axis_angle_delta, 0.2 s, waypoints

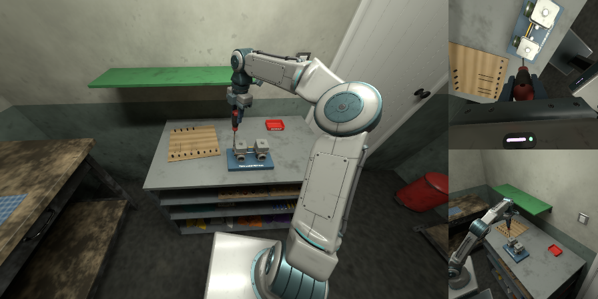R 562 182 294, -4 4 -100, -76 -65 0, 31. Camera 4 161 672, 69 9 -72, 13 -99 0

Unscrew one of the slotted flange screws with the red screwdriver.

position: -0.3 -0.2 0.1; rotation: 0.00 0.00 -1.00 28.6; gripper: 2.3
